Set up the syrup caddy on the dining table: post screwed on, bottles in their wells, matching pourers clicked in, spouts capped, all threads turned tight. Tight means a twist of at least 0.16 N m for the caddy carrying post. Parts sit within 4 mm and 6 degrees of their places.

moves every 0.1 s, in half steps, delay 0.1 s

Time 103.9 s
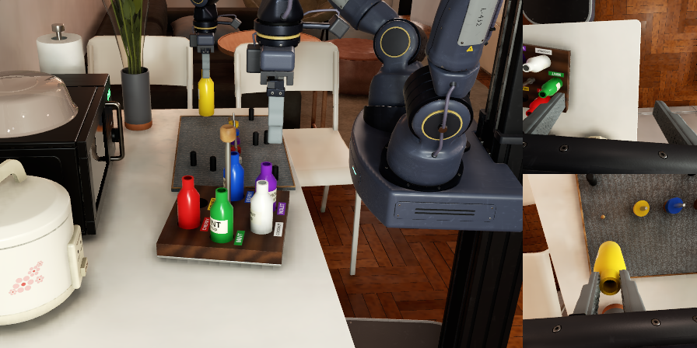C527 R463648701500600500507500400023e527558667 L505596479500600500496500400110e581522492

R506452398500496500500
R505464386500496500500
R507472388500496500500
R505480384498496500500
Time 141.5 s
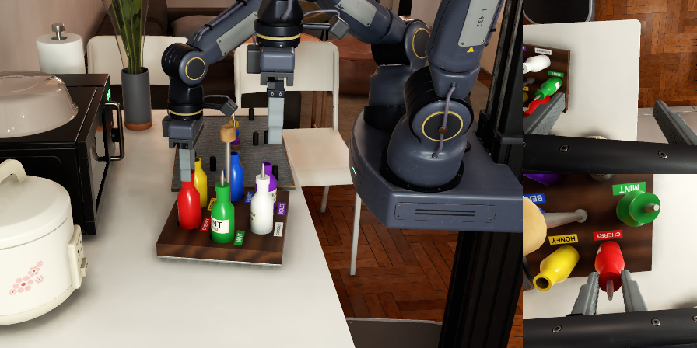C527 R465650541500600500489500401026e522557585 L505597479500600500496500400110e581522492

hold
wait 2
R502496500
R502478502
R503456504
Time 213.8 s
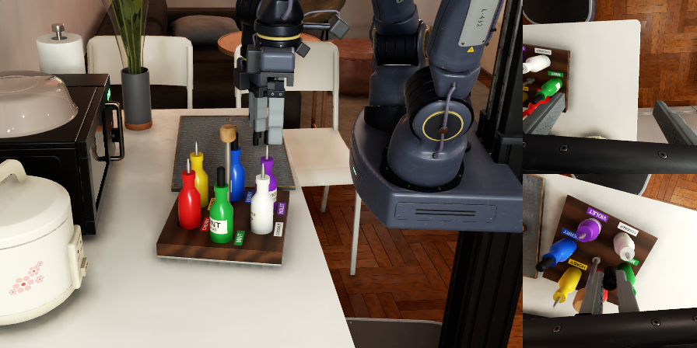C527 R500625543500600500540500408015e555529587 L505597478500600500496500400110e581522492

R509536479
R504524497
hold
hold
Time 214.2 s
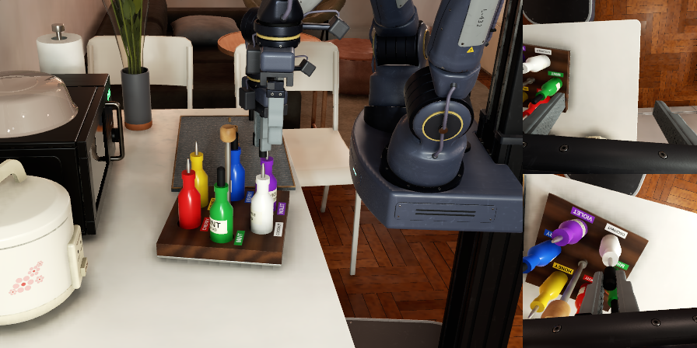C527 R502632538500600500540500409015e554533581 L505597479500600500496500400110e581522492

hold
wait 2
R502506502
R502516500
R502524500
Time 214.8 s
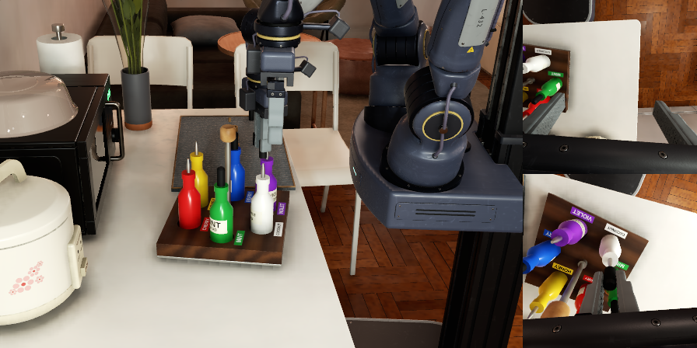C527 R502632538500600500540500409015e554533581 L505597479500600500496500400110e581522492

R502528500
R502530502
R502528502
R502526502
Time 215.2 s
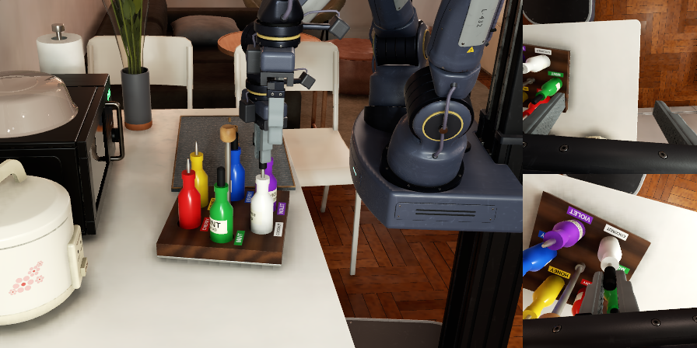C527 R502638537500600500540500409015e553535579 L506597479500600500496500400110e581522492

R502524502
R502520502
R502516502
R502514502
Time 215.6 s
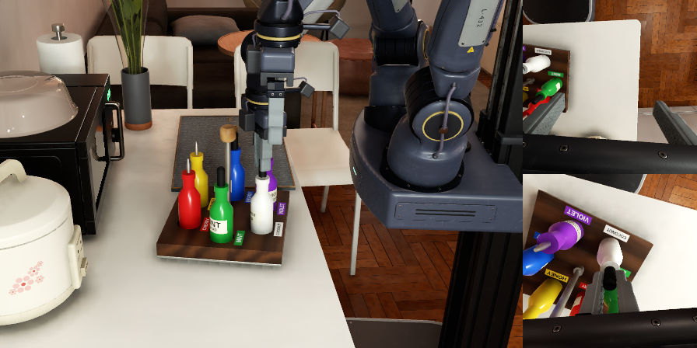C527 R502643538500600500540500408015e551537577 L505597479500600500496500400110e581522492

R502512502
R502512502
hold
hold
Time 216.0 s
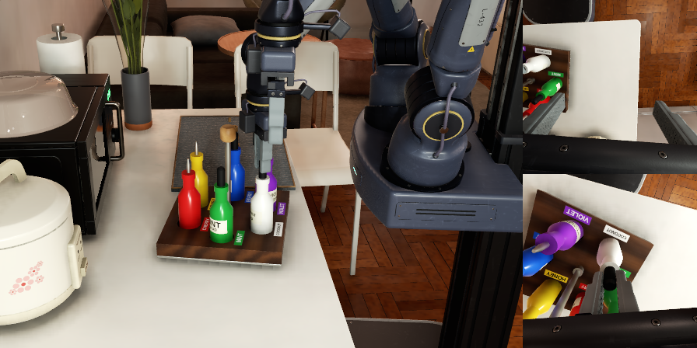C527 R502643537500600499540500408015e551537577 L506597479500600500496500400110e581522492

R502502502
R501492504
R502490502
R504490503
hold
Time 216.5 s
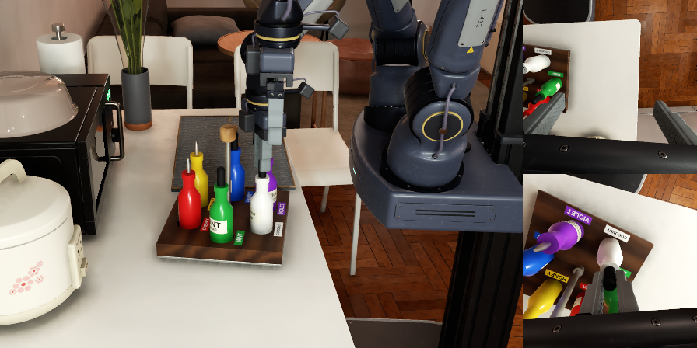C527 R502643538500600500540500408015e551537578 L505597478500600500496500400110e581522492

hold
hold
R500500500
R500504500500500500513
R502504502
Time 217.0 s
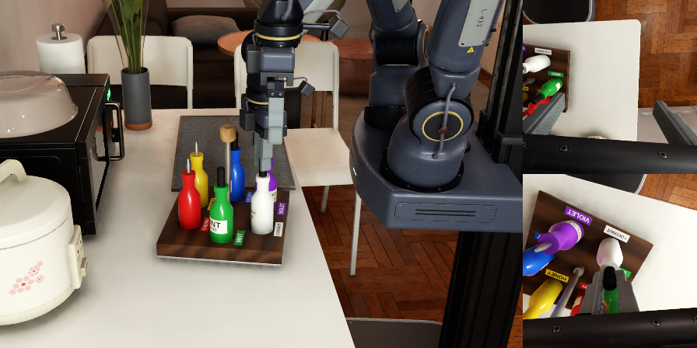C527 R502642538500600500540500409015e551537578 L505597479500600500496500400110e581522492

hold
hold
hold
hold
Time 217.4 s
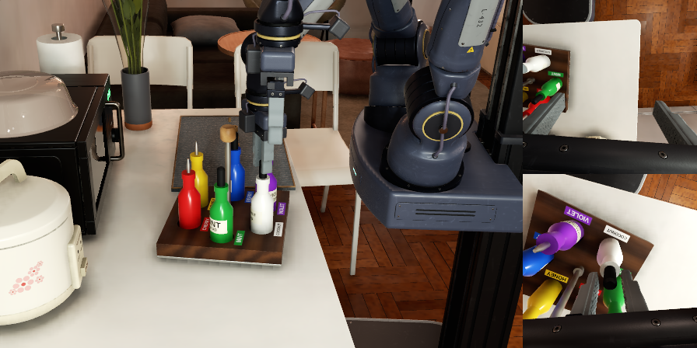C527 R502643538500600500540500409028e551537577 L506597479500600500496500400110e581522492

R502496502
R502480502
R501460504
R502444518
R501440540500502500506
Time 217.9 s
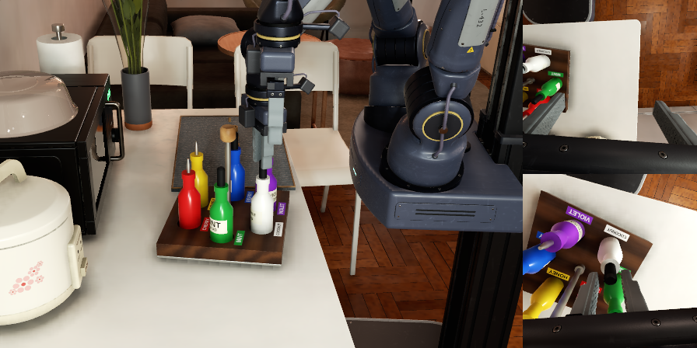C527 R502639538500600500540500409028e552535579 L505597478500600500496500400110e581522492

R500452573500504500500
R499470597500506500500
R500488609500506500500e514470558
R500502609502506500500e509476552
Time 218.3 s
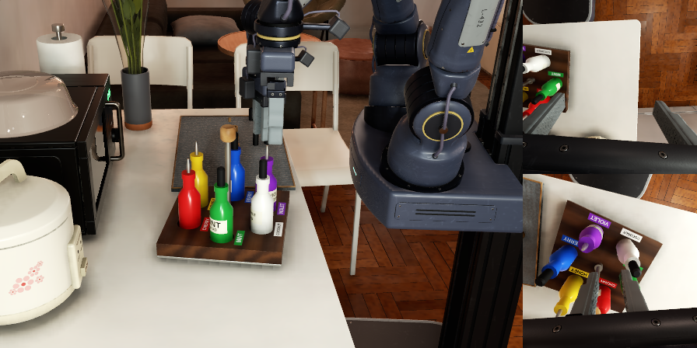C527 R502629551500600499538499408030e555528590 L505597479500600500496500400110e581522492

R500516607502506500500e500482548
R499524611500508500500e493486550
R499530611500508500500
R500532607500506500500
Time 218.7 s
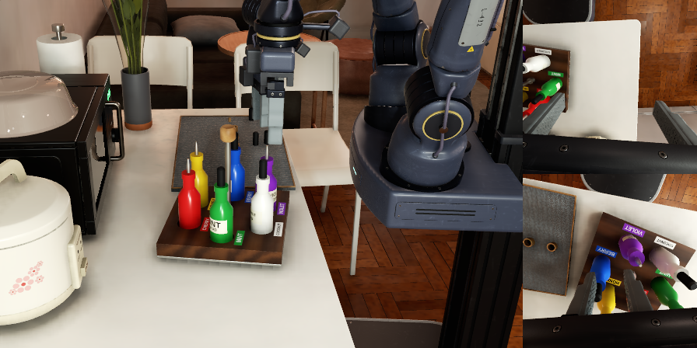C527 R501632574500600500534500406034e556524601 L505597478500600500496500400110e581522492

R500534603500506500500
R500536605502508500500
R500534605502508500500
R500532607500506500500
